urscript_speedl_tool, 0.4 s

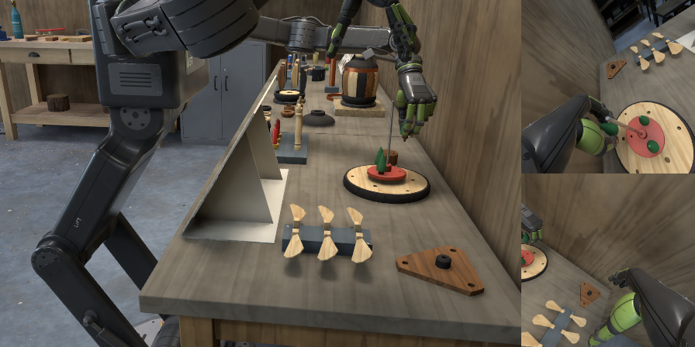R 179 89 788, 0 100 0, 99 0 -12, 96, tips 15 -12 123, 21 106 124, 4 106 125, -13 107 122, -28 104 102. L 363 308 1101, -1 100 1, -14 -1 99, 19, tips 15 -28 125, 25 -61 126, 6 -61 125, -10 -41 60, -22 -40 55. Base. Camera 464, 0 36 93, 100 -1 0

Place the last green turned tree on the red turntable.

speedl(in_tool([0.000, 0.000, 0.000, 0.00, 0.00, 0.00]), a=5) # right
rq_move(0) # right
set_thumb([0.000, 0.000, 0.000]) # right
set_index([0.000, 0.000, 0.000]) # right
set_middle([0.000, 0.000, 0.000]) # right
set_ring([0.000, 0.000, 0.000]) # right
set_little([0.000, 0.000, 0.000]) # right
speedl(in_tool([-0.001, -0.001, 0.127, -0.01, 0.01, -0.02]), a=5) # left
rq_move(245) # left
set_thumb([0.000, 0.000, 0.000]) # left
set_index([0.000, 0.000, 0.000]) # left
set_middle([0.000, 0.000, 0.000]) # left
set_ring([0.000, 0.000, 0.000]) # left
set_little([0.000, 0.000, 0.000]) # left
set_base([0.000, 0.000, 0.000])
